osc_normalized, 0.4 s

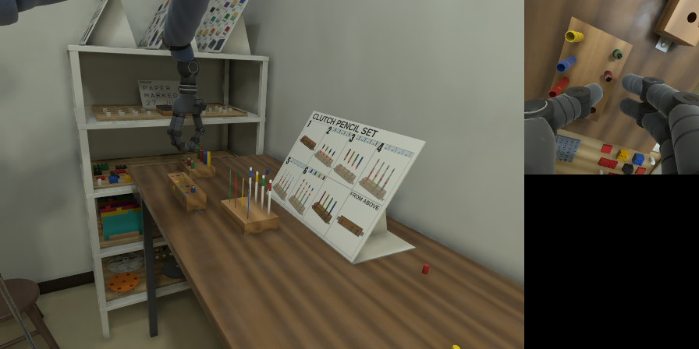R 740 224 109, -6 -4 -100, -98 -16 6, 20, tips 0 -22 177, 15 21 179, -15 21 178. Base. Camera 178 -846 412, 62 72 -32, 77 -64 5

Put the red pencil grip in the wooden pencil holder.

[0.009, 0.010, -0.043, 0.000, 0.000, 0.000, 0.74, 0.000, 0.000, 0.000, 0.000, 0.000, 0.000, 0.000, 0.000, 0.000, 0.000, 0.000, 0.000]
